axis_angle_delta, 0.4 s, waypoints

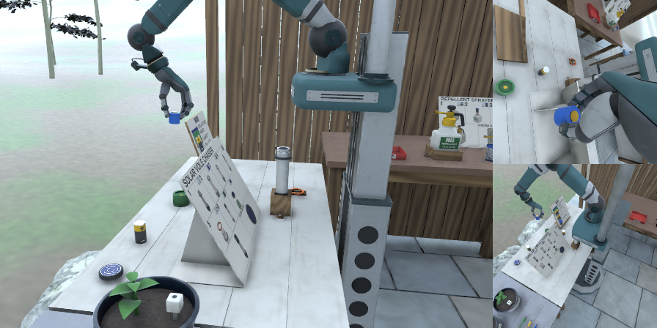R 507 109 345, -2 31 -95, -78 -60 -18, 27, tips 15 25 124, 21 68 126, 4 66 125. Base. Camera 131 1201 561, 13 -94 -31, -99 -14 1

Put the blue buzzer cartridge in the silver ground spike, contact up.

position: 0.0 -0.2 0.6; rotation: 0.25 0.71 -0.66 0.2; gripper: 1.2; thumb: 0.2 1.5 -0.4; index: -0.1 -1.3 -0.3; middle: 0.0 -0.4 -0.1
base: 0.0 0.0 0.0
